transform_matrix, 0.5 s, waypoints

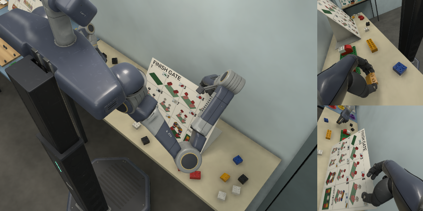R 404 -320 310, 0 0 -100, 50 87 0, 42, tips 15 18 124, 24 75 125, 6 75 125, -10 40 66, -22 39 59. L 303 332 49, -34 -1 -94, -3 100 0, 25, tips 15 -27 125, 24 -67 125, 7 -68 125, -10 -42 56, -22 -42 51. Base. Camera -324 -727 1328, 44 41 -80, 68 -73 -1
right matrix: -0.865 0.501 -0.003 0.404 0.501 0.865 0.003 -0.320 0.004 0.001 -1.000 0.310; gripper: 0.042; thumb: 0.015 0.018 0.124; index: 0.024 0.075 0.125; middle: 0.006 0.075 0.125; ring: -0.010 0.040 0.066; little: -0.022 0.039 0.059
left matrix: -0.940 -0.031 -0.339 0.303 -0.028 1.000 -0.014 0.332 0.340 -0.003 -0.941 0.049; gripper: 0.025; thumb: 0.015 -0.027 0.125; index: 0.024 -0.067 0.125; middle: 0.007 -0.068 0.125; ring: -0.010 -0.042 0.056; little: -0.022 -0.042 0.051
base: 0.000 0.000 0.000

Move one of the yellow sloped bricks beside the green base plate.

right little: -0.021 0.039 0.059
left matrix: -0.940 0.013 -0.340 0.302 0.014 1.000 0.002 0.332 0.340 -0.003 -0.940 0.042; gripper: 0.011; thumb: 0.020 -0.060 0.112; index: 0.022 -0.050 0.119; middle: 0.006 -0.052 0.119; ring: -0.010 -0.043 0.056
